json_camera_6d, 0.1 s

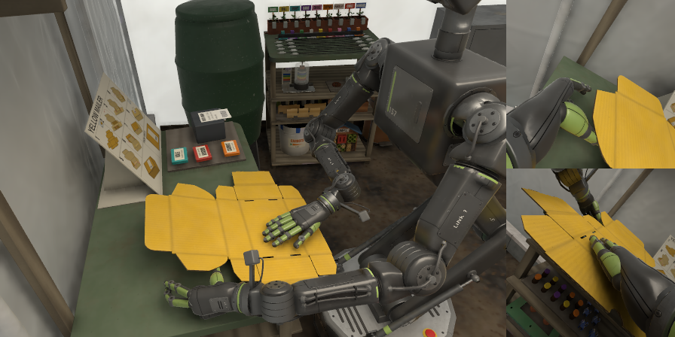R 115 219 1005, -38 86 34, -77 -9 -63, 32, tips 57 103 75, 27 145 95, 4 156 99, -18 147 95, -40 124 84. L -139 245 825, -49 -19 85, 85 -34 41, 96, tips 14 12 123, 24 -104 125, 6 -106 125, -10 -40 66, -21 -39 59. Base. Camera 1504, -3 -81 -59
{"right": {"position": [0.115, 0.219, 1.005], "rotation": [0.513, 0.502, -0.696, -0.768, -0.093, -0.633], "gripper": 0.032, "thumb": [0.057, 0.103, 0.075], "index": [0.027, 0.145, 0.095], "middle": [0.004, 0.156, 0.099], "ring": [-0.018, 0.147, 0.095], "little": [-0.040, 0.124, 0.084]}, "left": {"position": [-0.139, 0.245, 0.825], "rotation": [-0.214, -0.920, -0.328, 0.847, -0.342, 0.407], "gripper": 0.096, "thumb": [0.014, 0.012, 0.123], "index": [0.024, -0.104, 0.125], "middle": [0.006, -0.106, 0.125], "ring": [-0.010, -0.040, 0.066], "little": [-0.021, -0.039, 0.059]}, "base": [0.000, 0.000, 0.000]}

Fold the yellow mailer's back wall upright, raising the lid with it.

{"right": {"position": [0.121, 0.217, 1.010], "rotation": [0.513, 0.492, -0.703, -0.817, 0.028, -0.577], "gripper": 0.029, "thumb": [0.056, 0.104, 0.075], "index": [0.026, 0.143, 0.097], "middle": [0.004, 0.152, 0.103], "ring": [-0.019, 0.143, 0.100], "little": [-0.040, 0.124, 0.084]}, "left": {"position": [-0.139, 0.245, 0.825], "rotation": [-0.216, -0.920, -0.328, 0.847, -0.343, 0.405], "gripper": 0.096, "thumb": [0.015, 0.012, 0.123], "index": [0.024, -0.106, 0.125], "middle": [0.006, -0.106, 0.125], "ring": [-0.010, -0.040, 0.066], "little": [-0.021, -0.039, 0.059]}, "base": [0.000, 0.000, 0.000]}
